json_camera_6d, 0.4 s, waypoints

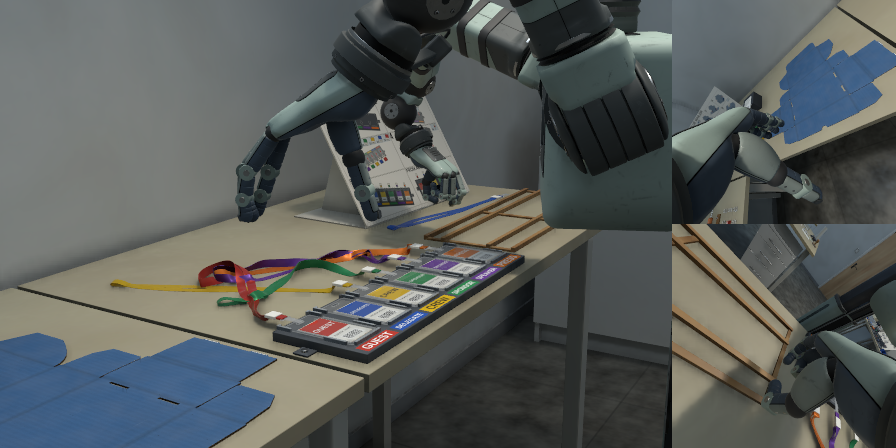R 205 -34 1648, 3 97 24, 72 15 -68, 15, tips 14 20 91, 14 59 92, 5 37 62, -8 34 56. L -20 -13 714, 2 97 24, 98 3 -20, 81, tips 13 10 103, 18 -89 104, 3 -90 105, -11 -90 102. Base. Camera 427, -2 -97 -24
{"right": {"position": [0.205, -0.034, 1.648], "rotation": [0.695, -0.196, 0.692, 0.718, 0.147, -0.680], "gripper": 0.015, "thumb": [0.014, 0.020, 0.091], "index": [0.014, 0.059, 0.092], "middle": [0.005, 0.037, 0.062], "ring": [-0.008, 0.034, 0.056]}, "left": {"position": [-0.020, -0.013, 0.714], "rotation": [0.205, -0.243, 0.948, 0.979, 0.028, -0.204], "gripper": 0.081, "thumb": [0.013, 0.010, 0.103], "index": [0.018, -0.089, 0.104], "middle": [0.003, -0.090, 0.105], "ring": [-0.011, -0.090, 0.102]}, "base": [0.000, 0.000, 0.000]}

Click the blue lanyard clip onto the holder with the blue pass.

{"right": {"position": [0.206, -0.033, 1.648], "rotation": [0.695, -0.194, 0.692, 0.718, 0.147, -0.680], "gripper": 0.016, "thumb": [0.014, 0.020, 0.091], "index": [0.014, 0.059, 0.092], "middle": [0.005, 0.036, 0.062], "ring": [-0.008, 0.034, 0.054]}, "left": {"position": [-0.019, -0.015, 0.715], "rotation": [0.205, -0.241, 0.949, 0.979, 0.030, -0.204], "gripper": 0.081, "thumb": [0.013, 0.010, 0.103], "index": [0.018, -0.089, 0.104], "middle": [0.003, -0.090, 0.105], "ring": [-0.011, -0.090, 0.102]}, "base": [-0.014, -0.055, -0.002]}
